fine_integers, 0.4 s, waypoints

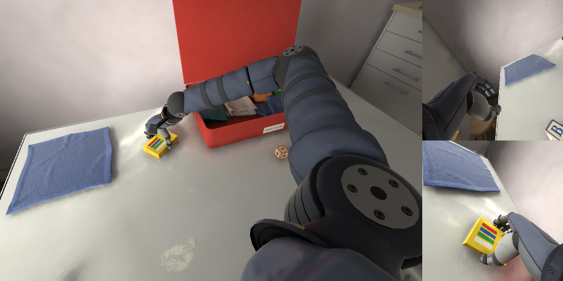R 602 -287 21, 0 0 -100, 97 26 0, 70, tips 16 5 125, 21 90 125, 4 90 125, -13 90 122, -28 86 109. L 472 252 134, 41 -26 -87, -87 18 -46, 30, tips 15 -25 124, 21 -69 125, 4 -70 125, -13 -69 122, -28 -72 109. Base. Head -45 46. Camera 107 -57 558, 49 -49 -72, -71 -71 0
60190,-28655,2117,-19144,-24879,10,7000,1562,468,12462,2109,8951,12518,419,8985,12532,-1268,9007,12170,-2779,8625,10896,47155,25157,13404,-17732,22746,-7037,2985,1483,-2455,12436,2099,-6915,12544,396,-6967,12504,-1291,-6945,12176,-2757,-7182,10940,0,0,0,-7840,8028

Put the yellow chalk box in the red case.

60170,-28693,3957,-18884,-25070,29,5503,1540,1937,12448,2106,8150,12530,426,8512,12516,-1258,8882,12174,-2788,8628,10894,47133,25149,13432,-17731,22745,-7037,3014,1495,-2431,12439,2099,-6905,12538,399,-6973,12501,-1288,-6951,12173,-2729,-7205,10935,0,0,-1,-7834,8028
